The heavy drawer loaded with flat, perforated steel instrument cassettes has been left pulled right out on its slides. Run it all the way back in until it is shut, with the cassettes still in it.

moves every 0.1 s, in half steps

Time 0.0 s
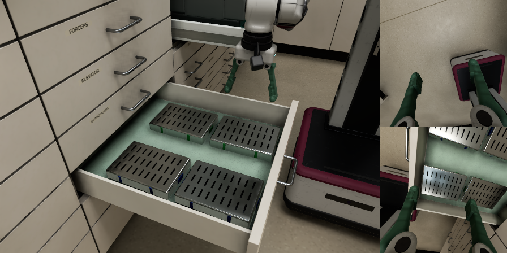C537 R536601410500600500409500541100e568563460 L655601341500600500409500541100e667563398

R500500500500500500460
R503500495498506500460
R509498488496516499460
R515498479497526497500
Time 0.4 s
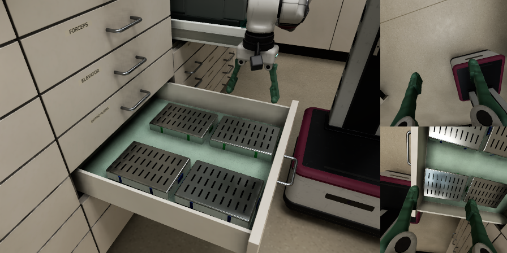C537 R537601408501600498412501548099e569563459 L655601341500600500409500541100e667563398

R522498470495532495500
R527498463495536495460
R531498458495536495460
R534498455495536495460
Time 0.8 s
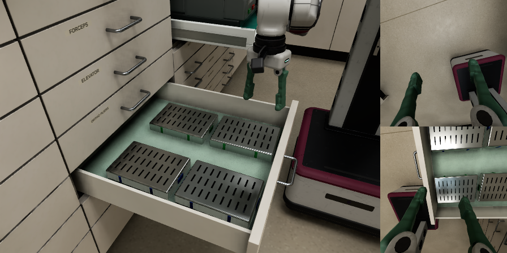C537 R543601401503600495427506568071e574565452 L655601341500600500409500541100e667563398

R536498453495536495460
R536498453495536495460
R536496453497536495460
R536496453498536493460
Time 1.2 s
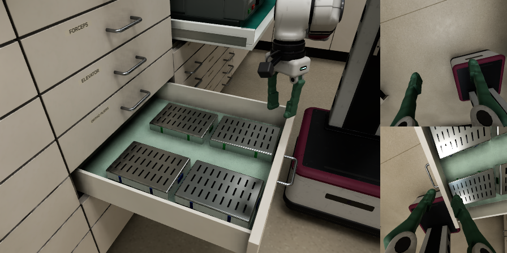C537 R551600391505599490449511585035e582565442 L655601341500600500409500541100e667563398

R536498453498536493465
R534498455498536493500
R531498458498536493500
R525498465498536493500
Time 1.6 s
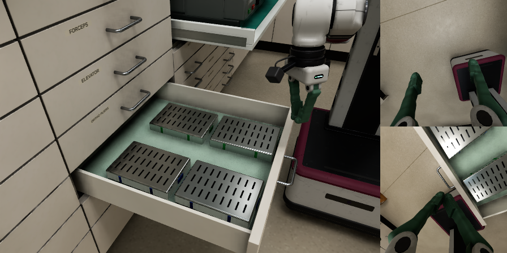C537 R558600381507599487476514596000e589564434 L655601341500600500409500541100e667563398

R521498472499536494500
R515498479499532494500
R510498486499524496500
R506498491500514498500
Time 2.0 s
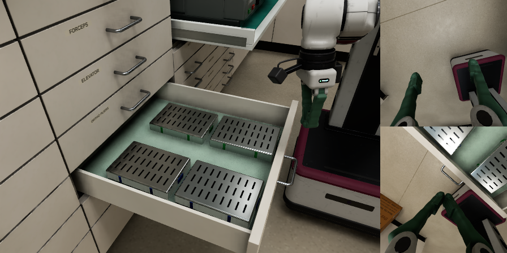C537 R562600376508599485500515599000e592563431 L655601341500600500409500541100e667563398

R503500497500506498500
hold
hold
hold
R500504500 L500504500
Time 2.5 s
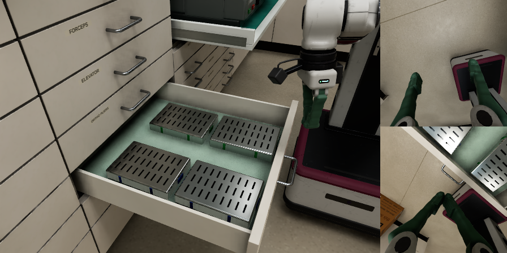C537 R562600375508598485503515599000e592563430 L655601341500600500409500541100e667563398

R500514500e502514500 L500514500e500514500
R500528500e500532500 L500528500e500532500
R500542500e502542500 L500540500e500542500
R500550500e501542502 L500550500e501542502
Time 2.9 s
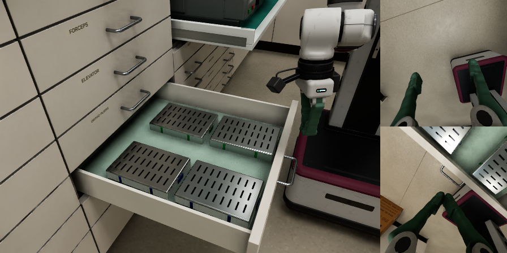C537 R562606375508598485503515599000e592568431 L655607341500600500409500541100e667568398

R500548500e501540502 L500550500e501540502
R500542500e502540500 L500542500e502540500
R500540500e502540500 L500540500e500540500
R500538500e500540500 L500540500e500540500
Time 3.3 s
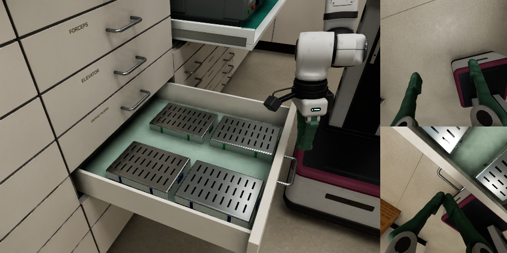C537 R562616375508598485503515599000e592577431 L655618341500600500409500541100e667578398

R500536500e500540500 L500538500e500540500
R500538500e500540500 L500536500e500540500
R500540500e500540500 L500538500e500540500
R500540500e500540500 L500540500e500540500
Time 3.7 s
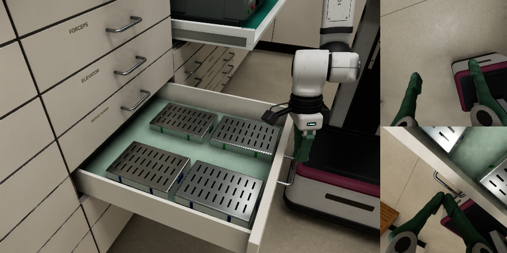C537 R562625375508598485503515599000e592586431 L655627341500600500409500541100e667587398

R500534500e500540498 L500534500e500540500
R500522500e501534496 L500522500e499534498
L500508500
hold
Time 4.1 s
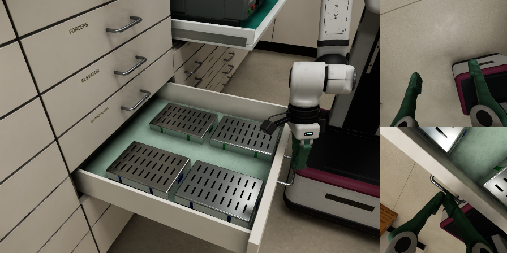C537 R562630375508598485503515599000e592593430 L655632341500600500409500541100e667593398

hold
hold
hold
R493500504
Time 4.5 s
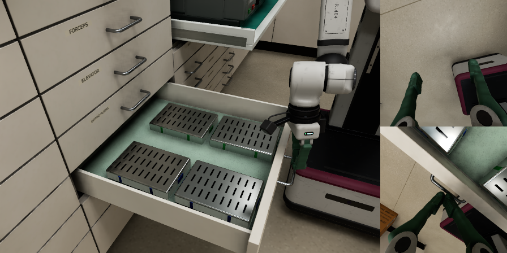C537 R562630375508598485503515599000e592593430 L655632341500600500409500541100e667593398

R484500508
R482500508
R484500506
R484500506
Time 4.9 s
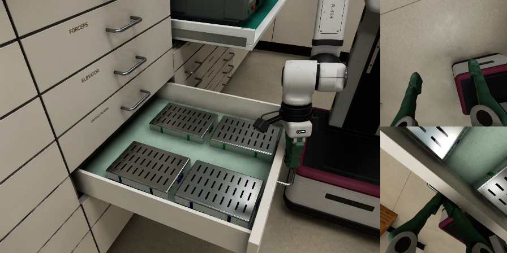C537 R559630377508598485503515599000e588593432 L655632341500600500409500541100e667593398

R482500508
R470502513503502505500
R458502519504504509500
R443500525506508516500
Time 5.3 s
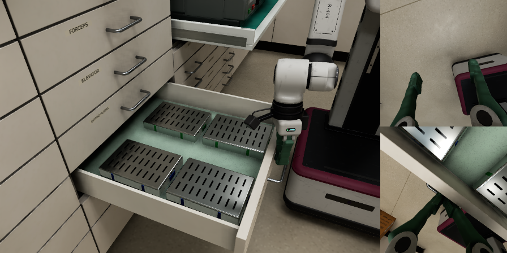C537 R552630380504599487504513599000e584594434 L655632341500600500409500541100e667593398

R424500533511512521500
R410500542513514524500
R401498546512516526500
R398496550514516528500
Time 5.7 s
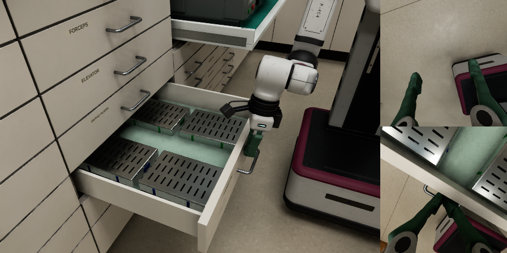C537 R532630388485599497514505599000e575594438 L655632341500600500409500541100e667593398

R400498548514516528500
R403498545514516526500
R401496544514516526500
R401496546514516528500
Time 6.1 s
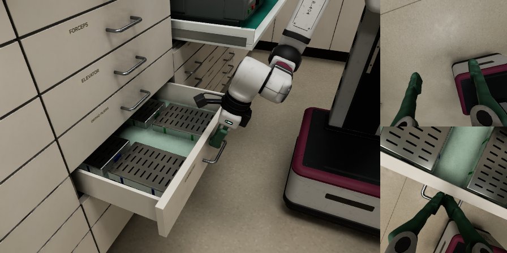C537 R511630398467594510526498597000e564591441 L655632341500600500409500541100e667593398

R401496546514514528500
R402496547514514528500
R402494547514516528500
R402494547514516528500
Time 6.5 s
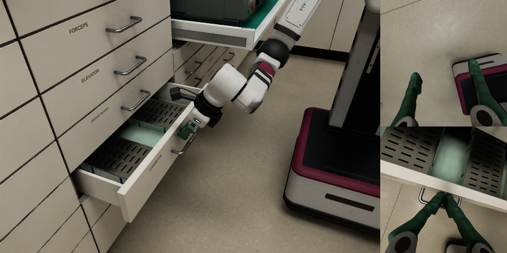C537 R490630408451584525538494592000e556588442 L655632341500600500409500541100e667593398

R402494547512514528500
R407494544509510521500
R414496541507508514500
R426496534504504509500
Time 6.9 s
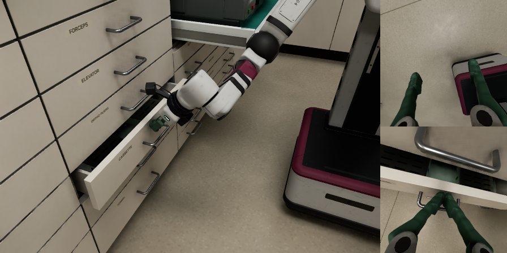C537 R470629417443574535546493589000e547582439 L655632341500600500409500541100e667593398

R440498527501502506500
R456498520
R468498515
R477500509
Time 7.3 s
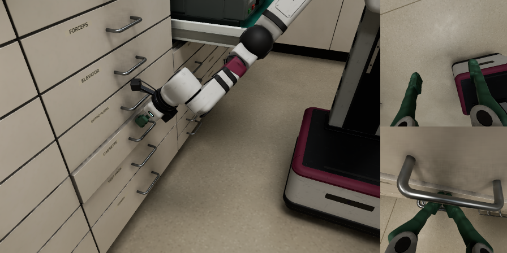C537 R461629421442573535546494588000e542577437 L655632341500600500409500541100e667593398

R484500506
R488500505
R488498507
R486498505
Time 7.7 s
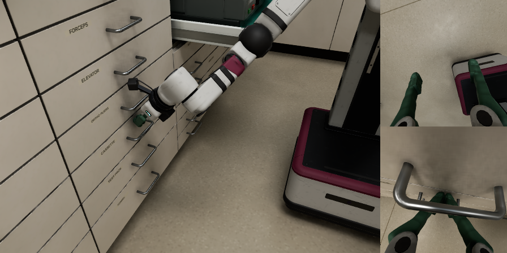C537 R460629422442574535546494589000e541576436 L655632341500600500409500540100e667593398

hold
hold
R503492495501500502540
R523486483501500502540
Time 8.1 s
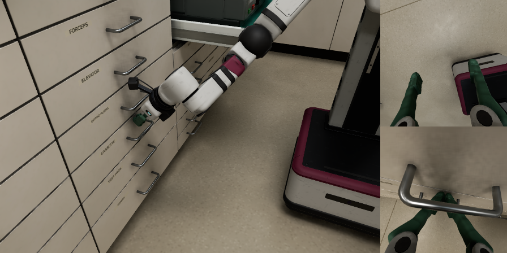C537 R461628421441573535546494588000e541576436 L655632341500600500409500541100e667593398

R546484472500500500540
R558480463500500500540 L502500500
R563480460500500498540
R563480460500500498540
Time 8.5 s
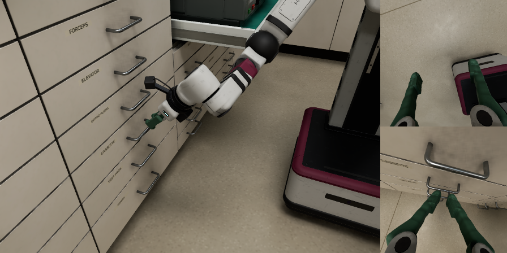C537 R472624414441573535546494589014e546581438 L655632341500600500409500541100e667593398

R561480459500500500540
R558482463500500500540
R546486470500500500540
R529490480500500498540
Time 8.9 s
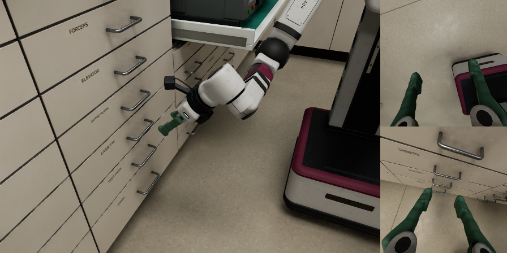C537 R485620405441573534545495589054e553585435 L655632341500600500409500541100e667593398

R514494491502502499540
R505500497500502500540
R502502500500500500532 L500500500
hold
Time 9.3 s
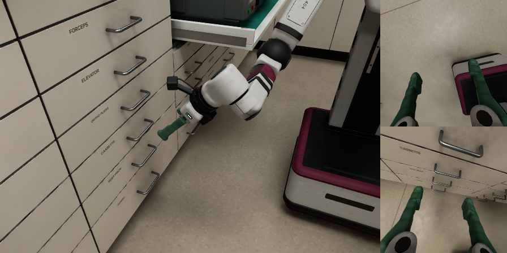C537 R486619405441573535546494589090e554585434 L655632341500600500409500541100e667593398

hold
hold
hold
hold
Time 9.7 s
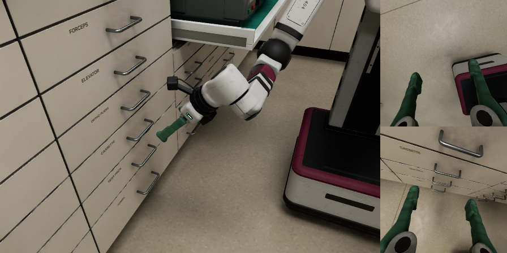C537 R486620405441573535546494589100e554585434 L655632341500600500409500541100e667593398

hold
hold
hold
hold
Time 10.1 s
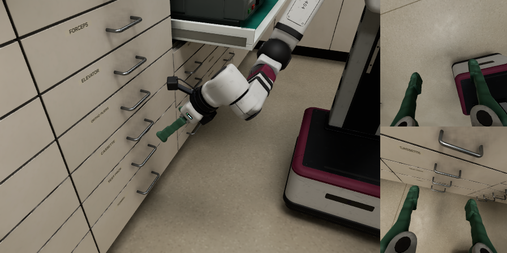C537 R486619405441573535546494589100e554585433 L655632341500600500409500541100e667593398

done
